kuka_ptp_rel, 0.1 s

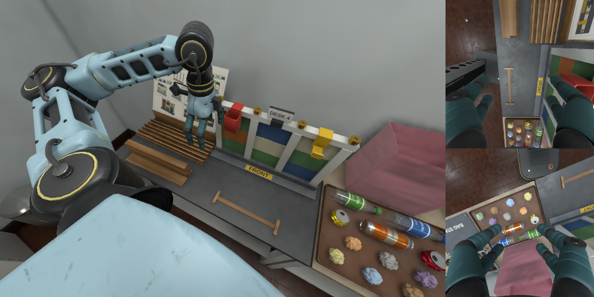R joints 137 60 -123 109 -67 91 140, 434 -276 361, 1 0 -100, 14 99 0, 55, tips 19 -36 131, 19 35 131, -19 36 131, -19 -36 131. L joints 93 83 -73 133 -77 104 64, 336 294 330, 1 1 -100, 98 22 1, 96, tips 19 56 131, 19 -56 131, -19 -55 131, -19 56 131. Torso joints 750. Base. Head 39 52. Camera 111 48 664, 48 39 -79, 63 -78 0

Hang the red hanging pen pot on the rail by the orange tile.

R: GRIP(55.6)
L: GRIP(95.8)
